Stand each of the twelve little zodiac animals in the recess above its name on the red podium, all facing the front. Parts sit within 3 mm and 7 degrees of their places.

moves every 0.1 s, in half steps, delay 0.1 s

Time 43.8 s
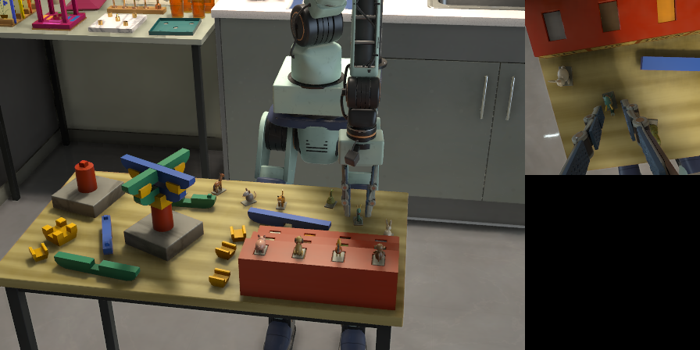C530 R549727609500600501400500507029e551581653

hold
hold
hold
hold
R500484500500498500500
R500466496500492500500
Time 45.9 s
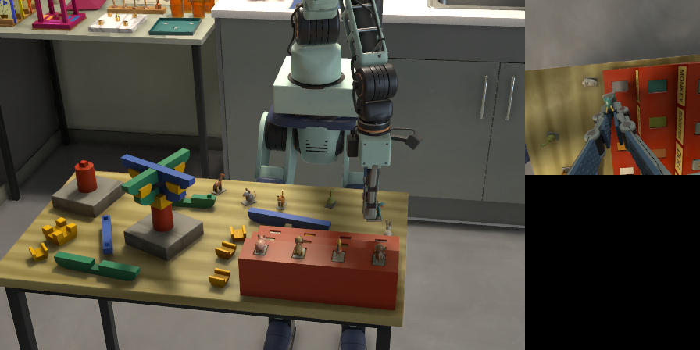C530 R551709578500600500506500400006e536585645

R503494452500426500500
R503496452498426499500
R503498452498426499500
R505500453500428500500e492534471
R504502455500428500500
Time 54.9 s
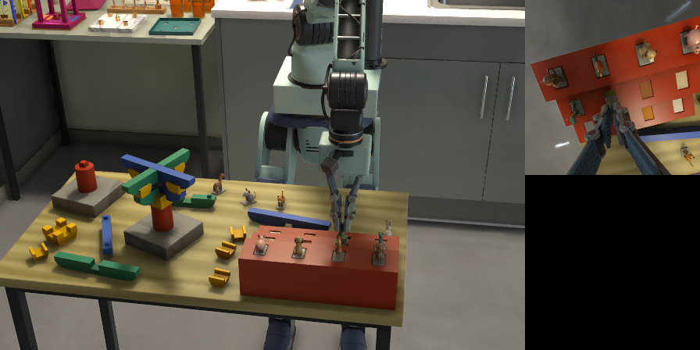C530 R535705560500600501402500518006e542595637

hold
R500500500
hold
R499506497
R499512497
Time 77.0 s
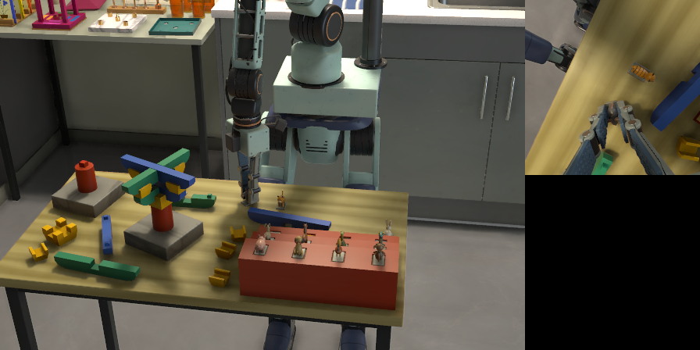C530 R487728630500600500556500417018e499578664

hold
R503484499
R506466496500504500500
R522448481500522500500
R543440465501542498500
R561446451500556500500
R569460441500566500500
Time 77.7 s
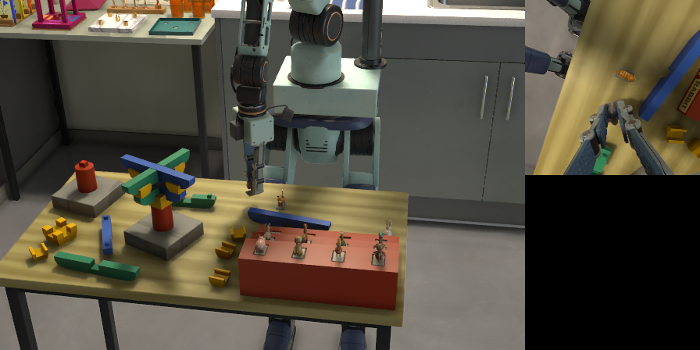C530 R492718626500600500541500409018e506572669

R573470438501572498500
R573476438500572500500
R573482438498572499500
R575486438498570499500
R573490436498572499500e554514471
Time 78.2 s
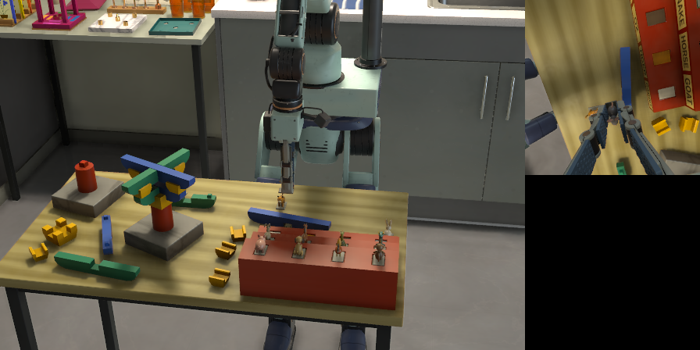C530 R512710610500600500478500402018e521571664

R575492437500574500500e557518468
R575496437500572500500e554520469
R572498440498572499500e553522469
R573502438498572499500
R573504438498570499500
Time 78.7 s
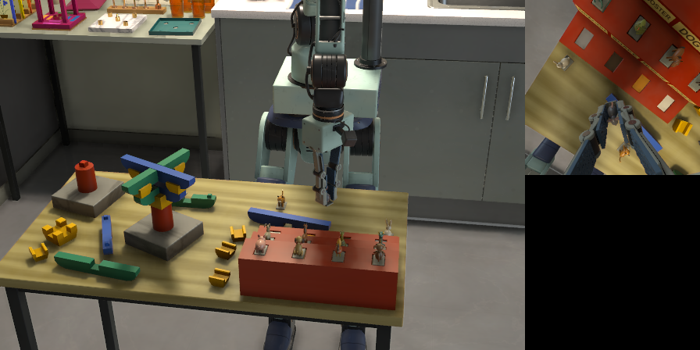C530 R532708593500600501421500438018e536577655

R575510438498572499500
R575514438498572499500
R569524443498568499500
R558532449498558499500
R539536465498538499500
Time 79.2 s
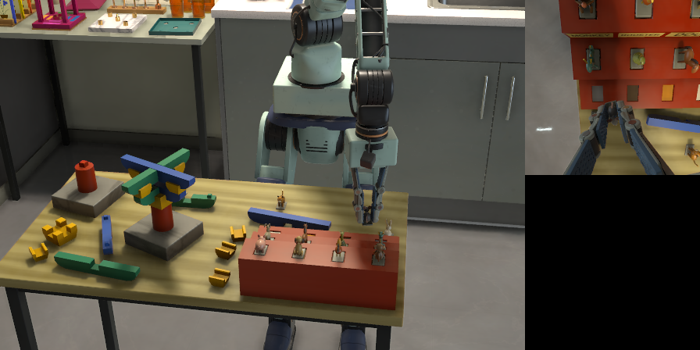C530 R552712577500600501400500499018e551587646

R519534484498520499500
R506520496
hold
hold
R499500502500500500500
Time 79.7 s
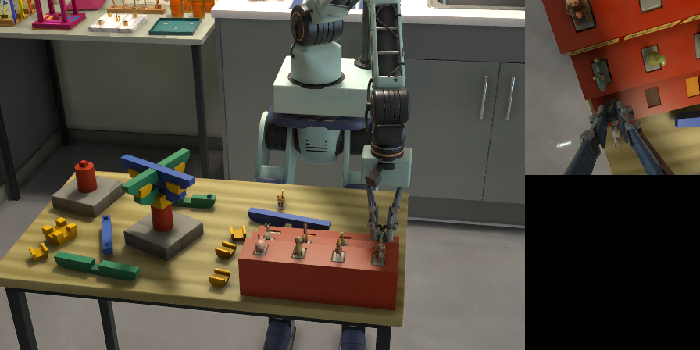C530 R557718572500600500402500518018e556594641

hold
R498506499
R498512499
R498514499
R500512500
R500508500
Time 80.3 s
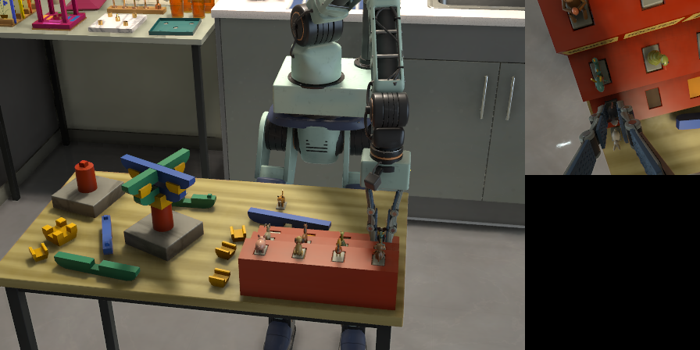C530 R557720572500600500402500518018e556595640

R500506500500500500518
hold
hold
hold
hold
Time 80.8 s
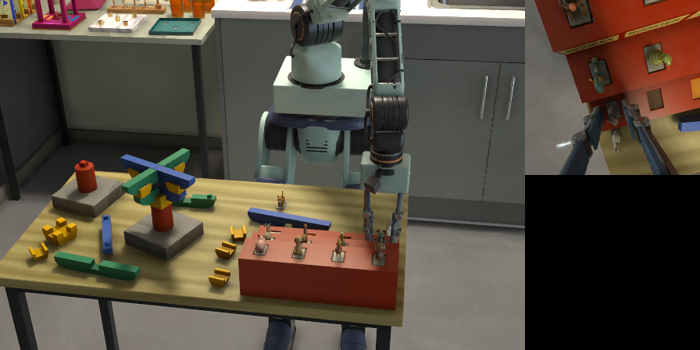C530 R557722572500600500402500518036e556596640

hold
R500484500
R500464500
R500440500
R497428503500498500493
R478428507500494500500
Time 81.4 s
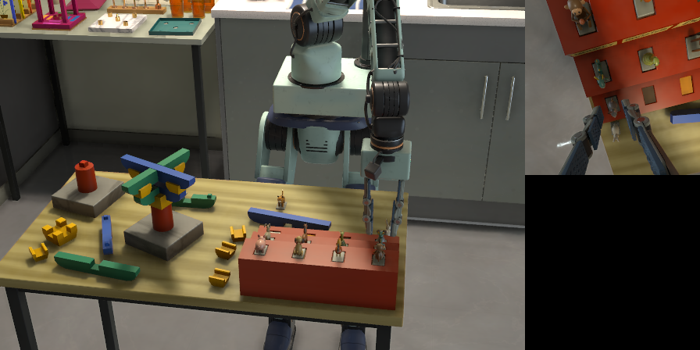C530 R557712572500600500402500518036e555592643

R453436512500486500500
R424442520502478501500
R406444529502472501500
R399448535502468501500e452462535
R396452538500466500500
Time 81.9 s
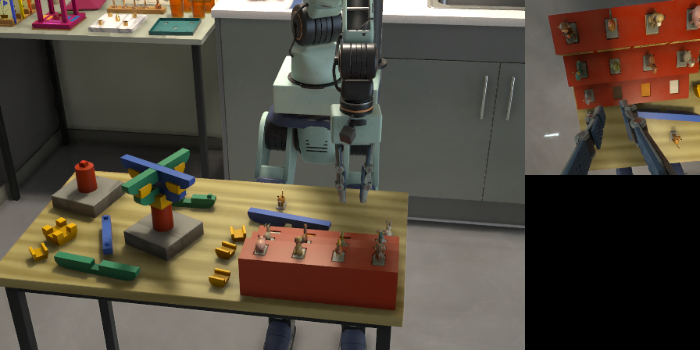C530 R539695577500600500400500500029e545581651

R395456541500466500500
R394458543502466501500
R397462547502464501500
R398466549502464501500
R398468555502464501500
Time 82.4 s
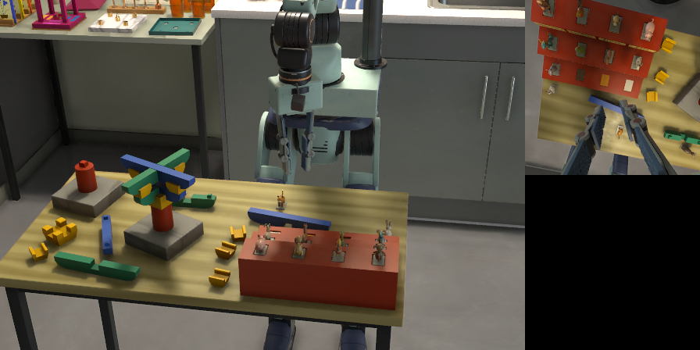C530 R511684589501600500406501467029e532572662

R399470558501464503500
R402476561501464503500
R401480563502464501500
R402486568502464501500
R402492572500462500500
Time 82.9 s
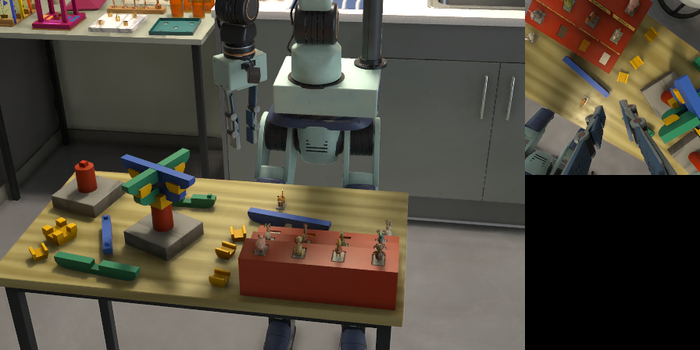C530 R483677605501600500422500437029e522567673

R407498576500462500500
R409506577501464503500
R413520578501464503500
R420534577502464501500
R425552574502468501500
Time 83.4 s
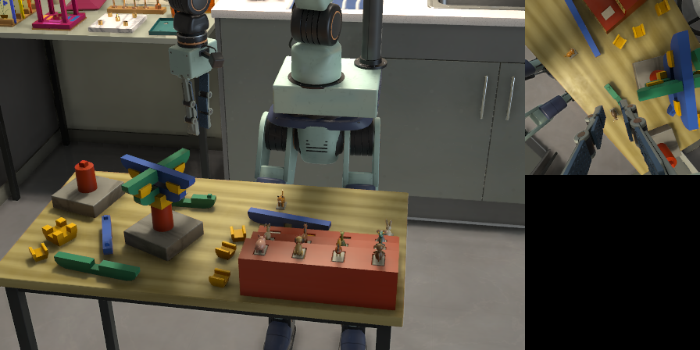C530 R458679626500600500448500415029e514566679

R434568567499472502500e461516483
R452588553499478502500
R465604540501484503500
R481606523501490503500
R492596510
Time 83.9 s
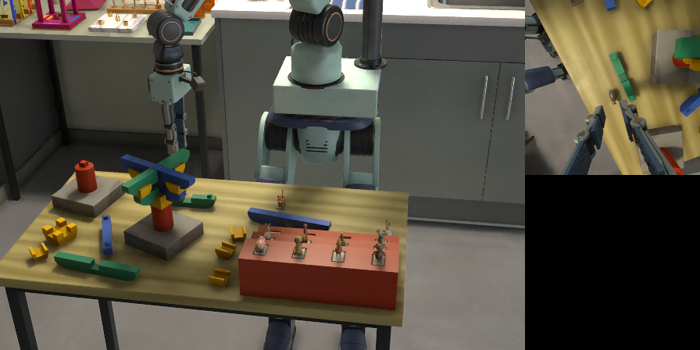C530 R444702641501600500467500406029e502571674

R497574501
R500548500
R503522499
R500504500500500500500
hold
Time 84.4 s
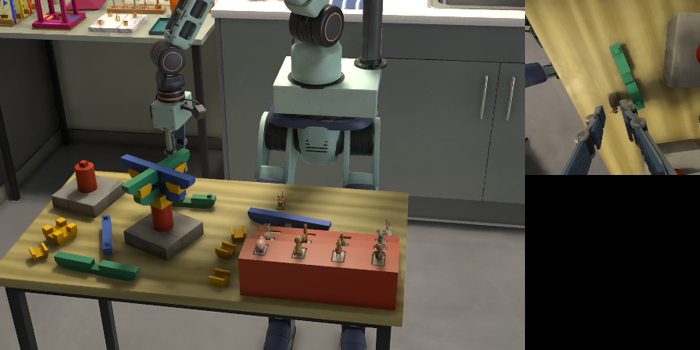C530 R444716641500600500468500405029e493578667

R500500500
R500504500
R500518500
R500534500
R498546499
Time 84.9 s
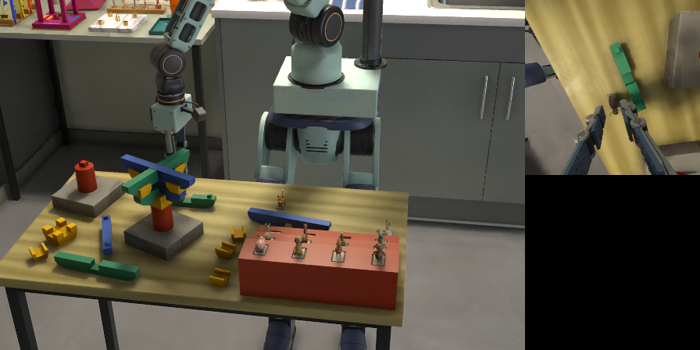C530 R444719642500600500468500405029e492579667

R500550500
R500536500
R500518500
R500508500
hold
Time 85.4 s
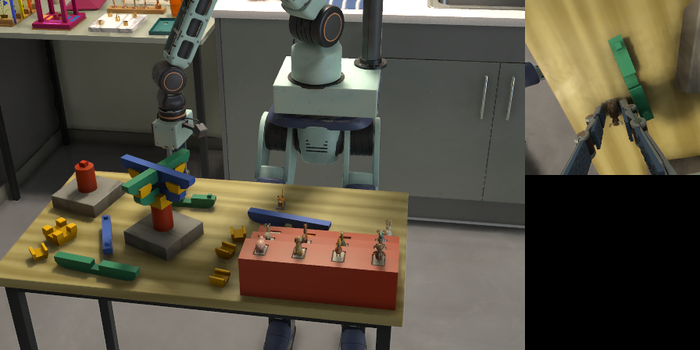C530 R444728642500600500468500405029e487584663

hold
R500498500500500500471
hold
R500500500
hold
hold
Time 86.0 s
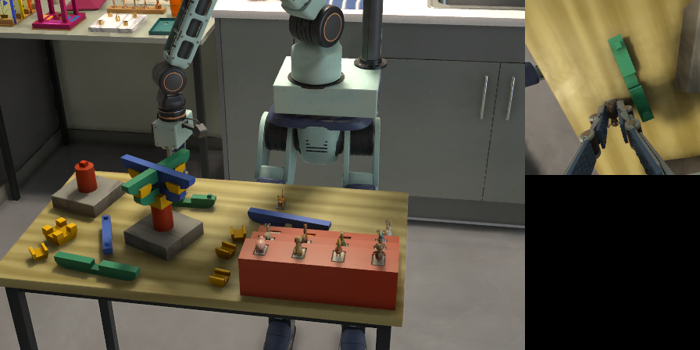C530 R444728642500600500468500405017e487585663

hold
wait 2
R500484500
R500464500e523480507
R503444499
R508436495500504500500
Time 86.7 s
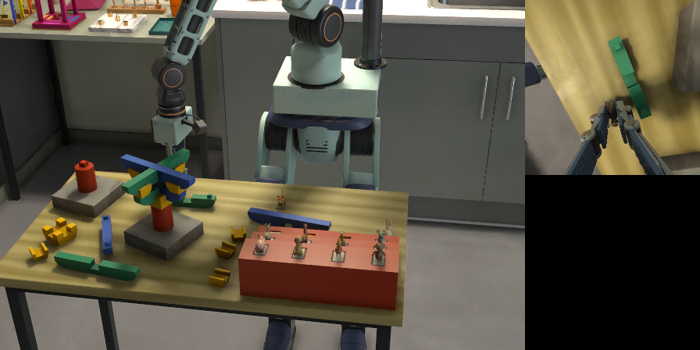C530 R444724641500600500468500405015e489582664

R532444478500514500500
R559462458500526500500
R581476443502536501500
R595484435501540498500
R599490431500542500500
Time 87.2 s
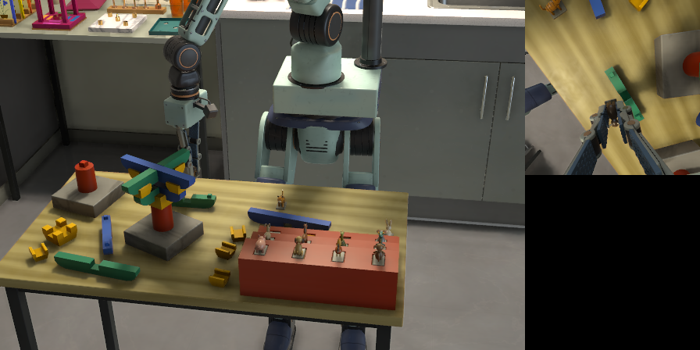C530 R455712634500600500451500413015e503575665

R602494429498544499500
R599496431498544499500e565502475
R599498431499544497500
R599500431501544498500
R601502431500544500500
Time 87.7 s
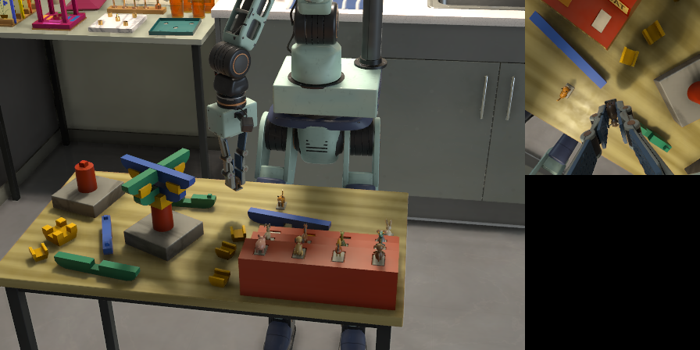C530 R482710615500600500421500439015e521574659

R599502431498544499500
R601504431498544499500
R599506431498544499500e566526474
R599508431498544499500e566530472
R599510431498542499500e564534473
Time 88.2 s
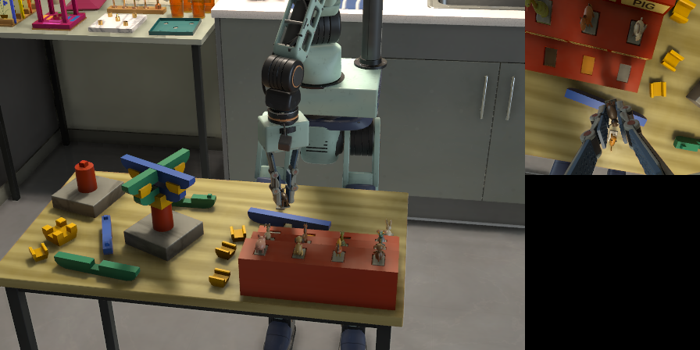C530 R509711596499600501403499475015e538579652

R598512432498542499500e562538472
R592516437499540497500e557542474
R581520445498536499500
R555524461498524499500
R532524478498514499500
